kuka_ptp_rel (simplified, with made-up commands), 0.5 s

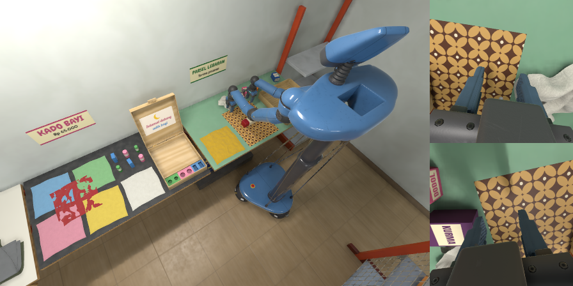R joints -12 38 49 0 -87 103, 636 -92 926, 0 0 -100, -100 0 0, 50. L joints -8 36 54 0 -89 98, 634 137 927, 0 0 -100, 100 -1 0, 50. Torso joints 801. Base. Camera -316 1004 2323, 43 -33 -84, -55 -84 5

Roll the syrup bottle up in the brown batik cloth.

R: PTP_REL {A1 0.02, A2 -0.01, A3 0.64, A4 0.00, A5 -0.65, A6 -0.02}
L: PTP_REL {A1 0.09, A2 0.07, A3 0.49, A4 0.16, A5 -0.57, A6 -0.05}
SET_torso({t1 -22.2})
